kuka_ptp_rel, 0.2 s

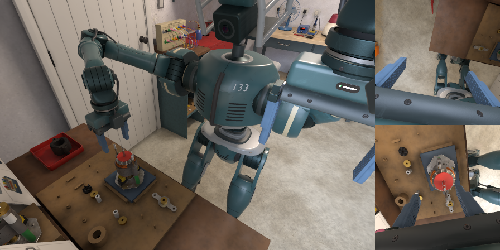R joints 122 52 -109 117 -70 88 -28, 390 -209 222, 1 0 -100, -100 1 -1, 66. L joints 156 43 -123 89 -45 108 -140, 380 258 448, 0 0 -100, 0 -100 0, 110. Torso joints 377. Base. Camera 635 229 640, -65 -45 -61, -58 82 1

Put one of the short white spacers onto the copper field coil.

R: PTP_REL {A1 -0.89, A2 -3.21, A3 -2.02, A4 -9.40, A5 0.24, A6 -0.78, A7 -6.77}
R: GRIP(27.6)
L: PTP_REL {A1 0.13, A2 0.10, A3 0.01, A4 0.12, A5 0.02, A6 0.04, A7 0.06}
